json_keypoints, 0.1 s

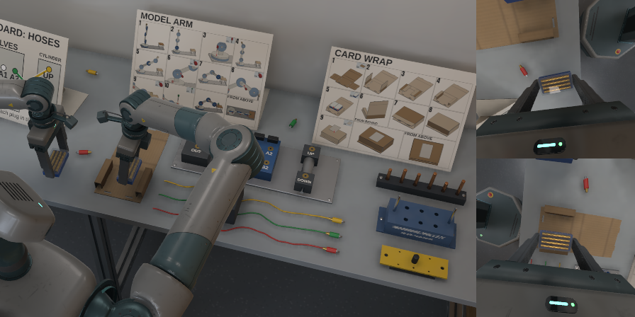R 572 116 75, -4 18 -98, 98 21 0, 84. L 500 304 77, 0 0 -100, -98 -21 0, 85. Base. Camera -337 -606 1488, 59 25 -77, 44 -90 4
{"right": {"points": [576.9, 94.0, 193.3, 521.7, 104.8, 75.3, 623.0, 126.5, 75.4]}, "left": {"points": [499.5, 305.0, 197.1, 448.6, 293.5, 77.0, 551.3, 315.4, 77.3]}, "base": [0.0, 0.0, 0.000]}

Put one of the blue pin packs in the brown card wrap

{"right": {"points": [577.5, 92.8, 193.3, 527.2, 104.9, 75.5, 618.3, 124.4, 75.4]}, "left": {"points": [500.1, 304.0, 197.6, 454.8, 293.9, 77.5, 546.0, 313.3, 77.8]}, "base": [-3.2, 4.1, -0.008]}
